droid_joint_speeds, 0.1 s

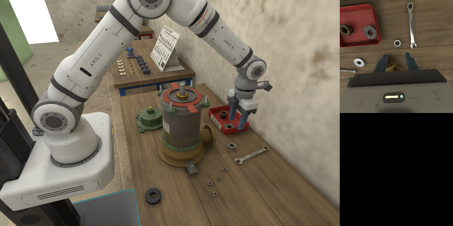R joints 4 40 90 1 51 -7, 651 -41 139, -1 1 -100, 3 -100 -1, 50. Torso joints 434. Base. Camera 260 -515 582, 21 79 -58, 96 -26 -2

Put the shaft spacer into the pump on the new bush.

[0.00, 0.26, 0.04, -0.02, -0.33, 0.01, 0.55, 0.000, 0.000, 0.000, 0.00]
